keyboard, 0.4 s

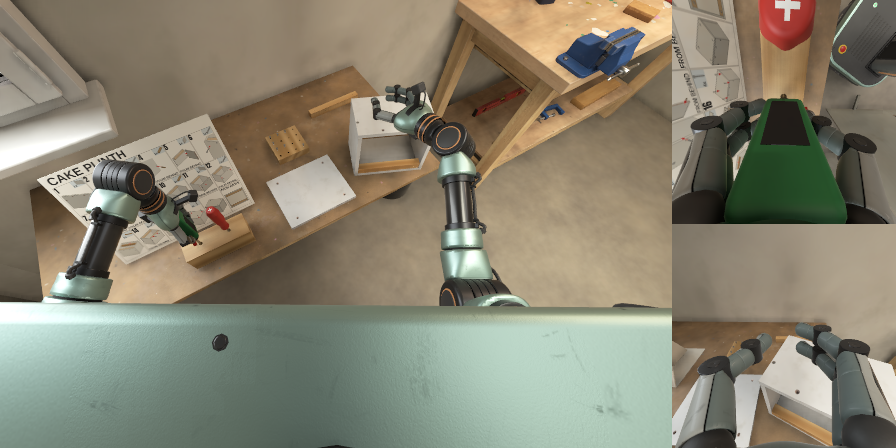R 119 498 578, -51 23 83, 84 -4 53, 26, tips 0 -22 146, 12 20 146, -12 21 146. L -386 668 291, 2 100 -1, 48 -1 -88, 35, tips 0 26 144, 12 -26 146, -12 -26 146. Base. Camera 820, 0 91 42, 100 0 0

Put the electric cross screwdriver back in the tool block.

L> f12 x15
